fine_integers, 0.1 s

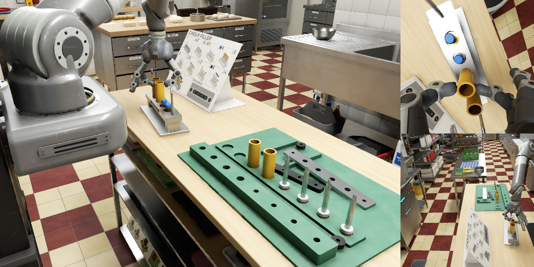R 482 507 971, -1 1 -100, -85 53 2, 34, tips 0 -31 157, 30 96 176, 0 26 159, -30 95 176. Base. Camera -19 -650 1375, 46 78 -44, 86 -51 0
48155,50722,97113,15283,-27416,-248,3380,0,-3114,15697,3034,9558,17629,0,2596,15943,-3034,9524,17622,0,0,0

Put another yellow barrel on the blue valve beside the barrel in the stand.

48153,50632,99068,15280,-27417,-243,4821,0,-3756,15757,3034,11307,16607,0,3404,15981,-3034,11272,16651,-1,-2,5
